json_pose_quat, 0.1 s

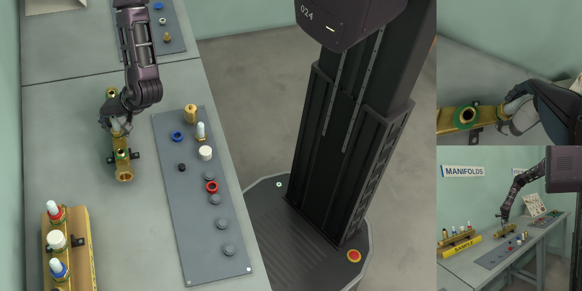R 455 -292 82, -1 0 -100, 42 -91 -1, 38, tips 13 14 104, 20 65 106, 5 65 106, -8 34 53, -18 33 48. Base. Camera 786 499 1123, -38 -46 -80, -77 63 0
{"arm": {"position": [0.455, -0.292, 0.082], "rotation": [0.003, -0.977, -0.215, 0.007], "gripper": 0.038, "thumb": [0.013, 0.014, 0.104], "index": [0.020, 0.065, 0.106], "middle": [0.005, 0.065, 0.106], "ring": [-0.008, 0.034, 0.053], "little": [-0.018, 0.033, 0.048]}, "base": [0.000, 0.000, 0.000]}

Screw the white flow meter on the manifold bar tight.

{"arm": {"position": [0.456, -0.293, 0.082], "rotation": [0.003, -0.892, -0.452, 0.002], "index": [0.020, 0.064, 0.106], "ring": [-0.008, 0.034, 0.054]}}
